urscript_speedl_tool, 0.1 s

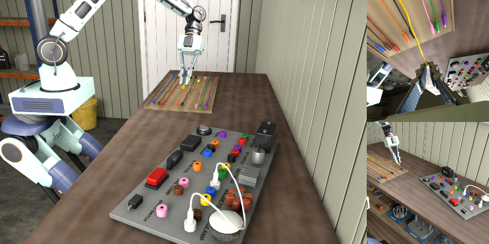R 7 311 1119, -16 84 -51, 95 0 -30, 10. Base. Camera 446, 0 40 91, 100 0 0

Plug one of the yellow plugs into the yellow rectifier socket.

speedl(in_tool([-0.254, 0.007, -0.047, 0.26, 0.44, 0.51]), a=5)
rq_move(254)
set_base([0.000, 0.000, 0.00])
